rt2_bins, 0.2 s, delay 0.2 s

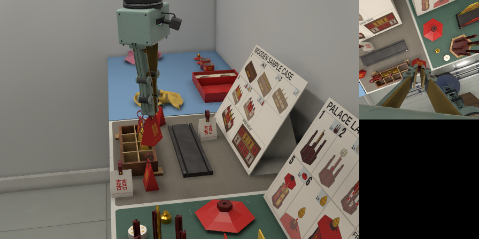R 712 235 245, 1 0 -100, -48 -88 0, 10. Camera 644 -803 651, 12 91 -40, 99 -15 -3

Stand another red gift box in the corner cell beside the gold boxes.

0 125 159 111 128 128 154 242
